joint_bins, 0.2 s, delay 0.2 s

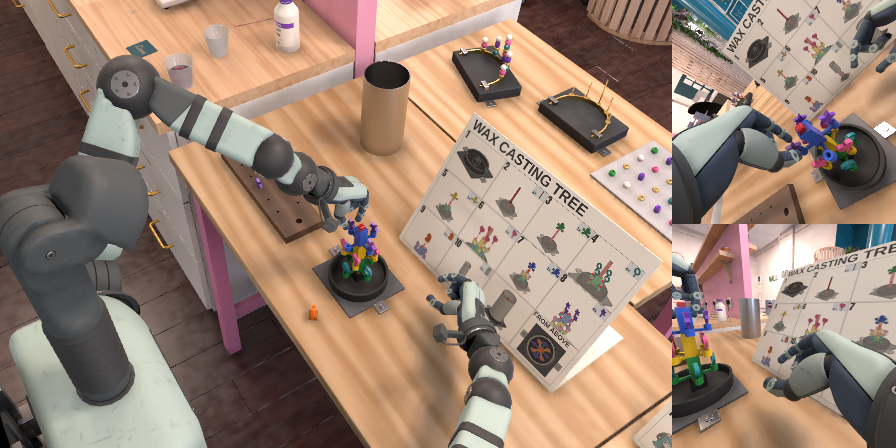R joints 75 30 90 70 7 -24 -53, 618 20 76, -16 84 -52, 86 37 34, 16, tips 13 19 104, 13 59 105, 6 37 62, -9 34 55. L joints 143 30 40 113 47 6 -9, 542 188 147, 6 -3 -100, -99 -9 -5, 6, tips 12 -25 105, 13 -53 106, 6 -35 59, -9 -34 54. Torso joints 683. Base. Camera 65 -477 1093, 36 54 -76, 84 -54 1

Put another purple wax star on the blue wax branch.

128 128 128 128 128 128 128 50 128 128 128 128 128 128 128 128 128 128 128 128 131 128 129 126 129 123 127 19 128 128 128 128 128 128 128 127 128 128 128 128 128 128 128 128
